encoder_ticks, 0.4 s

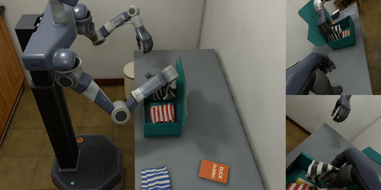R joints 8 49 -30 71 64 -93 -57, 520 -2 968, -1 11 -99, 0 99 11, 1, tips 16 41 122, 21 56 125, 4 57 124, -13 52 122, -27 54 110. L joints 75 48 -54 101 82 -100 -48, 415 302 999, 3 -5 -100, -50 86 -6, 47, tips 16 -16 125, 21 -77 125, 4 -77 125, -13 -78 122, -28 -80 109. Torso joints 611. Base. Camera 391 -1203 2044, 1 72 -69, 100 -2 0
2140,2608,1708,2860,2773,987,1402,1,16,41,122,21,56,125,4,57,124,-13,52,122,-27,54,110,2901,2594,1437,3195,2979,911,1500,47,16,-16,125,21,-77,125,4,-77,125,-13,-78,122,-28,-80,109,611,0,0,2048

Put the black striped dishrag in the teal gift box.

2151,2569,1702,2835,2758,1019,1347,0,17,52,118,20,48,122,4,55,123,-13,52,121,-27,54,110,2901,2594,1437,3195,2979,911,1500,47,16,-15,125,21,-77,125,4,-77,125,-13,-78,122,-28,-80,109,611,0,0,2048
